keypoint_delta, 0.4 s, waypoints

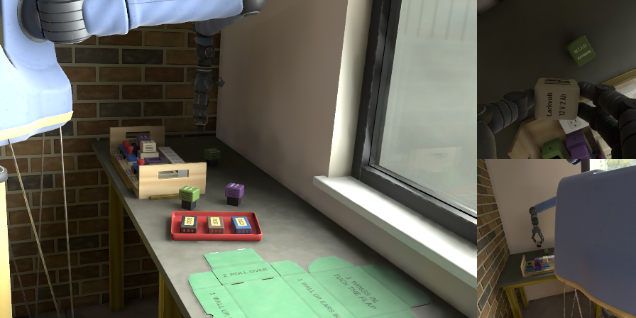R -122 465 2171, -1 100 0, -11 0 -99, 48, tips 0 -35 176, 15 34 178, -15 35 178. Base. Camera 1518, 2 28 96, 100 -6 0

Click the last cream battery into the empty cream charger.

R499498499498500485501500515t500528490i500476493m500477493 B436530385
